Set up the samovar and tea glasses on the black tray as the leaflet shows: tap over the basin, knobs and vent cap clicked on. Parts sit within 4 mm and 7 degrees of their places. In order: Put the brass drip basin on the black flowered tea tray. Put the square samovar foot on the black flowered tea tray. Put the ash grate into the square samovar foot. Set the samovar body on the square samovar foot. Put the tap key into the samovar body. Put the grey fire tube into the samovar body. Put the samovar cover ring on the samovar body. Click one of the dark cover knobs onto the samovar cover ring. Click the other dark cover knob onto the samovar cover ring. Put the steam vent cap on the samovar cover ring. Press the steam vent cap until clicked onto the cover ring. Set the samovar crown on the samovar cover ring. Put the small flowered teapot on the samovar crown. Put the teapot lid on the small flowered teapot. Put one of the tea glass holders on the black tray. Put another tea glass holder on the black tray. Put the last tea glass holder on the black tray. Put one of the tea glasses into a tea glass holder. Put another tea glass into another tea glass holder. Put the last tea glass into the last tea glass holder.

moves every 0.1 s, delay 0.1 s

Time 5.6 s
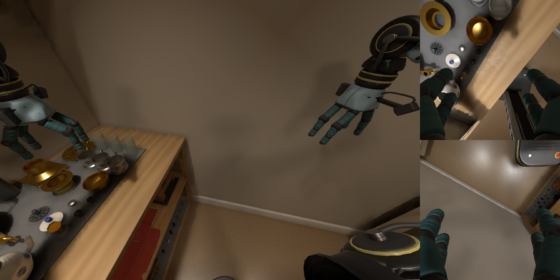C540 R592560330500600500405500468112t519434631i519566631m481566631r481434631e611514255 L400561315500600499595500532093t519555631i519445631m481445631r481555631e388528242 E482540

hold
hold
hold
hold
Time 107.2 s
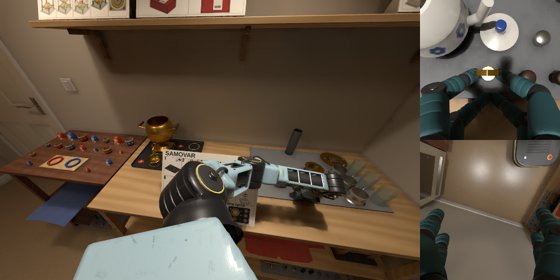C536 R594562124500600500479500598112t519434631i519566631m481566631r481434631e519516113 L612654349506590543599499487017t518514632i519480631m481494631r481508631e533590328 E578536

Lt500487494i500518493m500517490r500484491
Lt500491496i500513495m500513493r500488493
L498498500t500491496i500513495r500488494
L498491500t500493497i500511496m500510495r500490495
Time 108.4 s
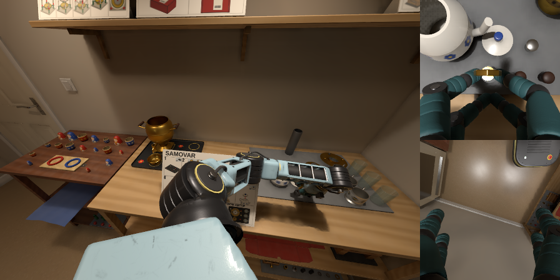C536 R594562124500600500479500598112t519434631i519566631m481566631r481434631e519516113 L612645349506590543599499487013t518511631i519483631m481496631r481507630e532588331 E578536

Lt500486493i500521491m500520488r500480489
L499493500t500485492i500524489m500522486r500478487
L498482501t500485493
L496467505
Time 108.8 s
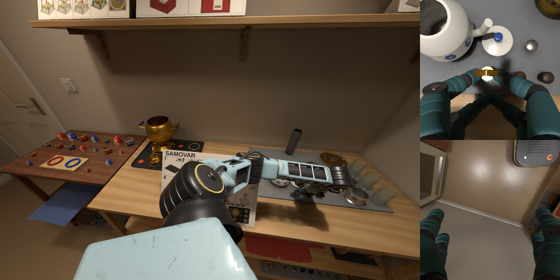C536 R594562124500600500479500598112t519434631i519566631m481566631r481434631e519516113 L612644349506590543599499487012t518511630i519483631m481496630r481506630e532587331 E578536

L493454512m500522487
L488447521
L482446530
L478449539501500501500
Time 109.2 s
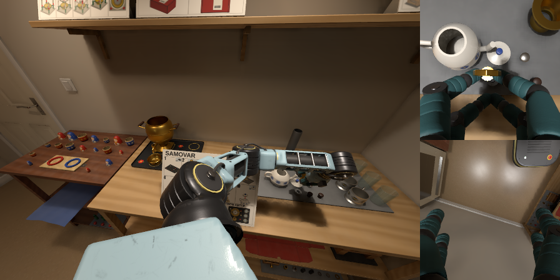C536 R594562124500600500479500598112t519434631i519566631m481566631r481434631e519516113 L610629353507590543599499487011t518511630i519483631m481496630r481506630e530583335 E578536

L475454546
L472460550
L469465551500500500500
L464471551e470488517
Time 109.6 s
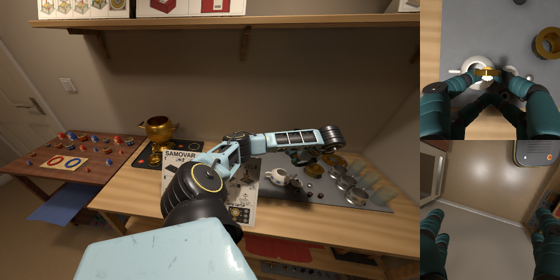C536 R594562124500600500479500598112t519434631i519566631m481566631r481434631e519516113 L601614369506590543599500486011t518511630i519483631m481496630r481506630e523576343 E578536

L457477549e464488517
L450484545
L445490540
L441496535
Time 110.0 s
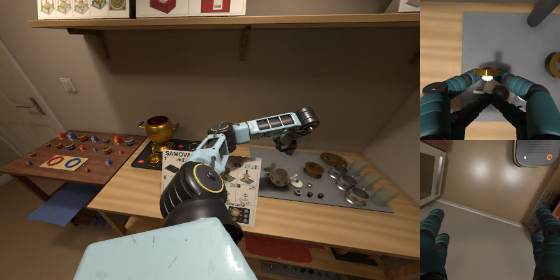C536 R594562124500600500479500598112t519434631i519566631m481566631r481434631e519516112 L587607385507590543599499486011t518511630i519483631m481496630r481506630e511571349 E578536

L438499531
L437503526
L436506523500500501500
L435509520
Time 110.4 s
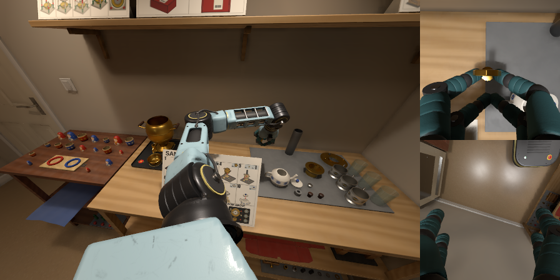C536 R594562124500600500479500598112t519434631i519566631m481566631r481434631e519516112 L566607396507590544599499486011t518510630i519483631m481496630r481506630e491561353 E578536

L434510518e456448487
L433512516e460454483
L433514514e465462481
L433515512e469468480
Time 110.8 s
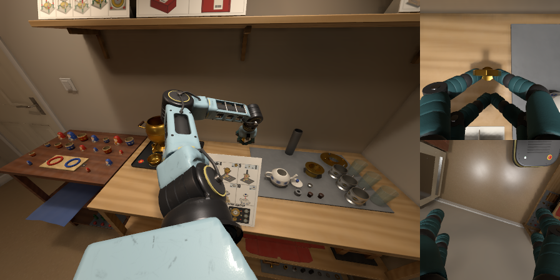C536 R595562124500600500479500598112t519434631i519566631m481566631r481434631e520516113 L544611402506589544599500486011t518510630i519483631m481496630r481506630e475543349 E578536

L433516511
L433516511
L433515511
L433514510500500500500
